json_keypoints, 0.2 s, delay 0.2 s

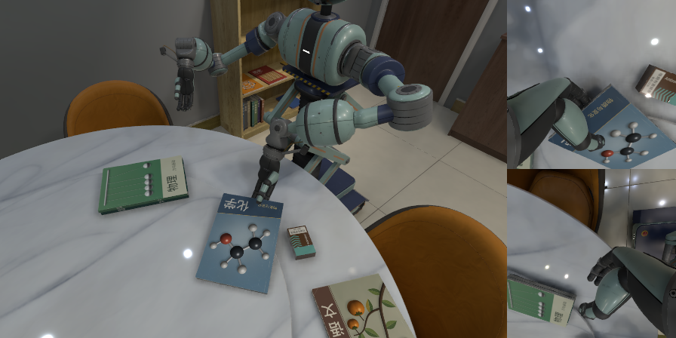R 572 -191 126, 64 73 -24, -16 -18 -97, 41, tips 15 19 124, 21 75 125, 4 75 125, -12 75 121. L 593 322 52, 83 41 -38, 27 29 92, 44, tips 15 -17 125, 21 -76 126, 4 -76 126, -12 -79 121. Camera 944 739 716, -44 -57 -70, -79 61 0
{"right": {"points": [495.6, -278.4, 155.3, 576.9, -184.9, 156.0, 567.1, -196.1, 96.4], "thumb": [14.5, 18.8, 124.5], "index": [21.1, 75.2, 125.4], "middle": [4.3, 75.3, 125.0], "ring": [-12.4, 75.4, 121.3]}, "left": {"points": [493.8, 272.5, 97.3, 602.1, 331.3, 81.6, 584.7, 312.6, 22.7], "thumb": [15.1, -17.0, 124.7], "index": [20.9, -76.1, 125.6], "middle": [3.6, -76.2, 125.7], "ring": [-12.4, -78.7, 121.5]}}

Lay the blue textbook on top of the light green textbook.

{"right": {"points": [495.7, -278.6, 155.3, 576.9, -185.1, 155.9, 567.1, -196.3, 96.5], "thumb": [14.6, 18.7, 124.5], "index": [20.5, 75.3, 125.5], "middle": [4.2, 74.7, 124.9], "ring": [-13.2, 75.0, 121.4]}, "left": {"points": [496.7, 267.3, 98.3, 603.4, 326.1, 81.4, 588.1, 314.9, 31.2], "thumb": [15.2, -25.1, 124.7], "index": [20.9, -72.2, 125.7], "middle": [3.6, -75.2, 125.7], "ring": [-12.5, -78.5, 121.2]}}
